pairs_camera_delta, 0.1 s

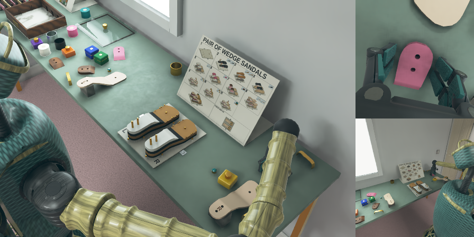R 356 206 1390, 0 71 70, -65 -53 54, 77. Base. Camera 1138, 0 -71 -70

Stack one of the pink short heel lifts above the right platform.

position x=+0 y=+0 z=+0 grip=-12 | base forward=+0 left=+0 turn_left=+0.0
